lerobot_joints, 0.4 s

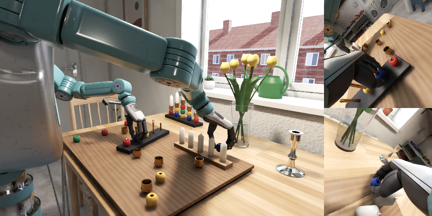R joints 78 26 -96 63 42 -73 103, 628 -272 65, 0 0 -100, 65 -76 0, 23, tips 15 27 124, 24 65 125, 6 66 125. L joints 46 21 -59 93 60 -64 -28, 438 4 62, 0 0 -100, -18 98 0, 23, tips 15 -28 124, 24 -66 125, 7 -65 125. Torso joints 303. Base. Camera 19 -706 374, 60 77 -23, 79 -62 0
{"right_j1.pos": 77.8, "right_j2.pos": 25.8, "right_j3.pos": -96.1, "right_j4.pos": 63.0, "right_j5.pos": 41.5, "right_j6.pos": -73.2, "right_j7.pos": 102.7, "right_grip.pos": 24, "right_thumb_x.pos": 15.4, "right_thumb_y.pos": 27.5, "right_thumb_z.pos": 124.0, "right_index_x.pos": 24.1, "right_index_y.pos": 65.0, "right_index_z.pos": 125.2, "right_middle_x.pos": 5.9, "right_middle_y.pos": 65.6, "right_middle_z.pos": 124.9, "left_j1.pos": 46.2, "left_j2.pos": 21.0, "left_j3.pos": -58.8, "left_j4.pos": 92.6, "left_j5.pos": 59.7, "left_j6.pos": -63.7, "left_j7.pos": -27.5, "left_grip.pos": 24, "left_thumb_x.pos": 15.2, "left_thumb_y.pos": -27.9, "left_thumb_z.pos": 124.1, "left_index_x.pos": 23.7, "left_index_y.pos": -65.7, "left_index_z.pos": 125.4, "left_middle_x.pos": 6.5, "left_middle_y.pos": -65.5, "left_middle_z.pos": 124.9, "t1.pos": 303.5, "forward.pos": 0.0, "left.pos": 0.0, "turn_left.pos": 0.0}

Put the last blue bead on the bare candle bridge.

{"right_j1.pos": 78.0, "right_j2.pos": 26.0, "right_j3.pos": -96.0, "right_j4.pos": 63.3, "right_j5.pos": 41.7, "right_j6.pos": -73.5, "right_j7.pos": 102.6, "right_grip.pos": 10, "right_thumb_x.pos": 14.4, "right_thumb_y.pos": 29.5, "right_thumb_z.pos": 124.0, "right_index_x.pos": 23.1, "right_index_y.pos": 64.0, "right_index_z.pos": 125.2, "right_middle_x.pos": 5.9, "right_middle_y.pos": 63.6, "right_middle_z.pos": 124.9, "left_j1.pos": 46.2, "left_j2.pos": 21.0, "left_j3.pos": -58.8, "left_j4.pos": 92.6, "left_j5.pos": 59.7, "left_j6.pos": -63.7, "left_j7.pos": -27.5, "left_grip.pos": 9, "left_thumb_x.pos": 15.1, "left_thumb_y.pos": -30.5, "left_thumb_z.pos": 123.3, "left_index_x.pos": 23.7, "left_index_y.pos": -63.7, "left_index_z.pos": 124.3, "left_middle_x.pos": 6.5, "left_middle_y.pos": -64.5, "left_middle_z.pos": 123.9, "t1.pos": 303.4, "forward.pos": -0.1, "left.pos": 0.0, "turn_left.pos": 0.0}
